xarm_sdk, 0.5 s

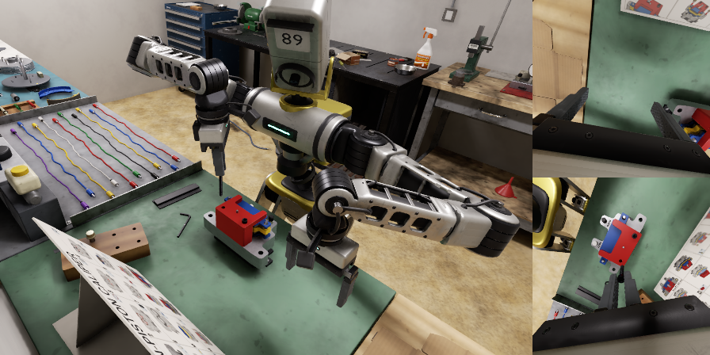R 322 7 247, -6 6 -100, 76 65 -1, 12. L 350 310 147, 0 0 -100, -1 -100 0, 110. Base. Camera 747 505 664, -63 -54 -56, -67 74 6
right.set_servo_cartesian([322.0, 7.0, 246.6, -179.6, -5.1, 130.8])
right.set_gripper_position(92)
left.set_servo_cartesian([349.5, 310.0, 147.5, -179.7, 0.2, -0.5])
left.set_gripper_position(850)
base.move(0.0, 0.0, 0.0)

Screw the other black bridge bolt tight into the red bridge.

right.set_servo_cartesian([316.6, 10.2, 215.9, -179.6, -5.6, 134.7])
right.set_gripper_position(57)
left.set_servo_cartesian([349.6, 309.9, 147.5, -179.7, 0.2, -0.5])
base.move(-0.2, 0.0, 0.0)
